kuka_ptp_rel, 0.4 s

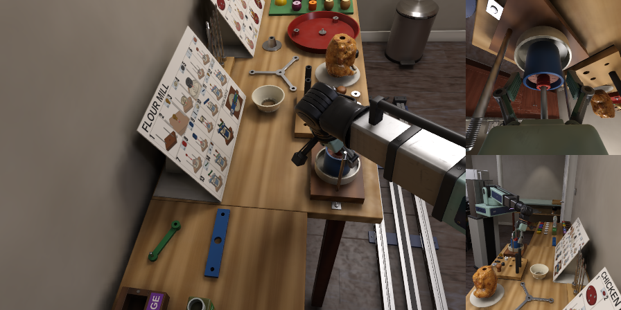R joints 13 82 71 62 -24 -83 -86, 597 -223 93, -10 -38 -92, 97 -25 0, 82. Torso joints 695. Camera 377 333 779, 48 -44 -76, -76 -64 -11

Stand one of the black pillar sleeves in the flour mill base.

PTP_REL {A1 0.03, A2 6.45, A3 -2.1, A4 -2.0, A5 0.17, A6 -5.90, A7 -2.60}
